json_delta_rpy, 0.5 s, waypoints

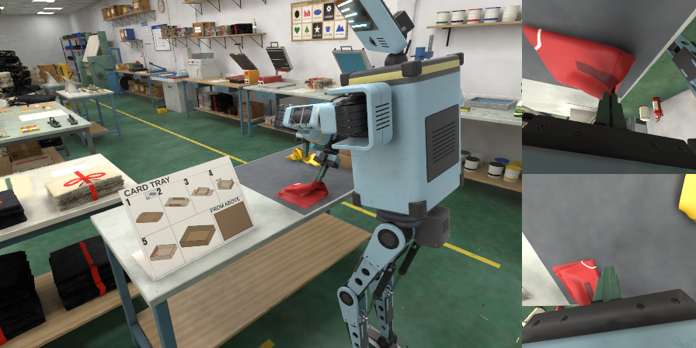R 483 -70 927, -8 17 -98, -1 -99 -17, 0. L 306 44 887, 0 61 -80, -100 0 1, 2. Base. Camera -513 1046 1474, 71 -58 -40, -65 -76 -5

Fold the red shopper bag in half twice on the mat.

{"right": {"position": {"x": 12.5, "y": -9.6, "z": 1.9}}, "left": {"position": {"x": 0.1, "y": 1.3, "z": -4.9}, "rotation": {"roll": -1.2, "pitch": -0.2, "yaw": 0.0}, "grip": 0.04}, "base": {"forward": 0.0, "left": 0.1, "turn_left": 0.0}}
